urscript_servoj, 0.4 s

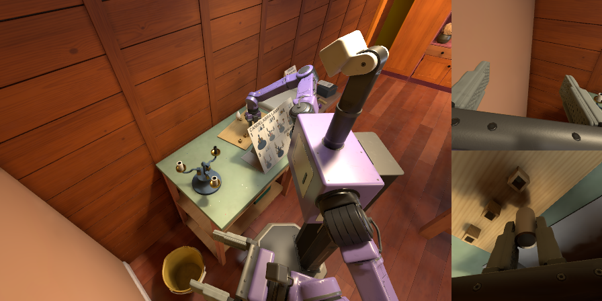R joints 62 114 83 102 84 72 34, 237 -586 76, -6 16 -99, -95 -30 1, 26. L joints 145 120 77 138 79 55 -17, 432 363 547, 94 -34 -7, -35 -93 -13, 94. Torso joints 835. Base. Camera 380 496 1001, 3 -69 -72, -100 -1 -4
servoj([1.0812, 1.9903, 1.4413, 1.7860, 1.4708, 1.2549, 0.5887]) # right
rq_move(184) # right
servoj([2.5270, 2.0898, 1.3468, 2.4008, 1.3872, 0.9579, -0.2956]) # left
rq_move(0) # left
set_torso([0.835])
set_base([0.000, 0.000, 0.0000])

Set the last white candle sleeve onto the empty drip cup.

servoj([1.1447, 1.9747, 1.5939, 1.9839, 1.3631, 1.3875, 1.1134]) # right
rq_move(192) # right
